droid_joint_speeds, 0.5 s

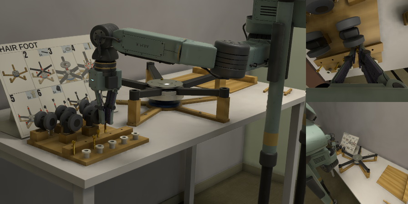R joints -110 93 84 93 87 95 31, 472 488 72, 0 0 -100, -25 -97 0, 7. Torso joints 601. Base. Camera -558 1474 513, 63 -73 -26, -75 -66 3

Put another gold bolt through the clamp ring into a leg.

[-0.12, 0.23, -0.19, 0.44, -0.31, 0.08, -0.36, 0.94, 0.001, 0.000, 0.000, 0.000]
